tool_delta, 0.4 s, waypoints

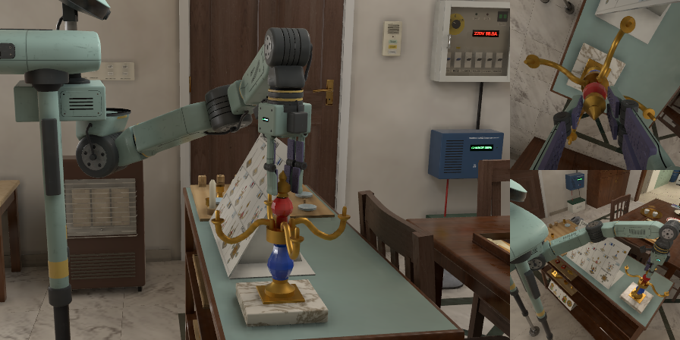R 55 268 1146, 0 100 0, 82 0 57, 34. Base. Camera 515, 0 21 98, 100 -2 0

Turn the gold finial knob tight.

R500500499500500488503 B500500500
